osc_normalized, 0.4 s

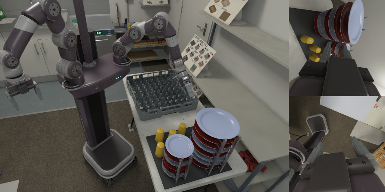R 128 -445 488, 0 -1 -100, 0 -100 1, 94. L 567 300 355, 74 -26 -62, 42 -54 73, 36. Base. Camera 955 -538 1083, -52 56 -65, 72 70 3

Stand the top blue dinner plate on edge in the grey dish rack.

[0.000, 0.000, 0.000, 0.000, 0.000, 0.000, -1.00, 0.152, -0.039, -0.048, -0.358, -0.217, 0.182, 0.23, 0.000, 0.000, 0.000]
